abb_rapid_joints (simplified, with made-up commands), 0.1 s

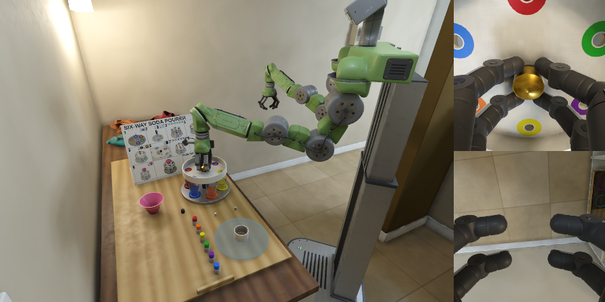R joints 34 15 84 15 118 150 43, 495 -480 193, 0 0 -100, 75 66 0, 34, tips 19 -25 130, 18 25 130, -18 24 130, -18 -25 130. L joints 8 20 74 11 49 -133 144, 602 269 135, -1 0 -100, 23 -97 0, 8, tips 18 12 146, 18 -13 147, -18 -12 147, -18 11 147. Torso joints 733. Base. Camera 139 1122 719, 34 -82 -46, -93 -38 -1
T_ROB_R: MoveAbsJ [34.3,14.9,83.6,15.2,118.3,149.9,42.9], v10, fine, tool0;
T_ROB_R: g_MoveTo 34.1;
T_ROB_R: Set_thumb [18.8,-25.2,130.4];
T_ROB_R: Set_index [18.4,24.8,130.2];
T_ROB_R: Set_middle [-18.4,24.5,130.3];
T_ROB_R: Set_ring [-18.4,-24.6,130.5];
T_ROB_L: MoveAbsJ [7.9,19.6,73.7,11.3,48.9,-132.7,144.4], v10, fine, tool0;
T_ROB_L: g_MoveTo 8.3;
T_ROB_L: Set_thumb [18.3,11.7,146.3];
T_ROB_L: Set_index [18.4,-12.6,146.6];
T_ROB_L: Set_middle [-18.4,-11.6,147.0];
T_ROB_L: Set_ring [-18.4,11.3,146.8];
Set_torso [732.5];
Set_base [0.0,0.0,0.0];

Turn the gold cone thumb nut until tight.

T_ROB_R: MoveAbsJ [34.3,15.0,83.5,15.3,118.3,149.9,42.9], v10, fine, tool0;
T_ROB_R: g_MoveTo 34.2;
T_ROB_R: Set_thumb [18.8,-25.8,130.4];
T_ROB_R: Set_index [18.4,25.6,130.6];
T_ROB_R: Set_middle [-18.4,24.7,130.4];
T_ROB_R: Set_ring [-18.4,-24.9,130.6];
T_ROB_L: MoveAbsJ [7.9,18.8,73.4,13.0,49.0,-133.0,138.9], v80, fine, tool0;
T_ROB_L: g_MoveTo 0.4;
T_ROB_L: Set_thumb [18.3,7.8,146.3];
T_ROB_L: Set_index [18.4,-7.7,146.6];
T_ROB_L: Set_middle [-18.4,-10.9,146.8];
T_ROB_L: Set_ring [-18.4,5.9,146.4];
Set_base [0.2,0.0,0.0];
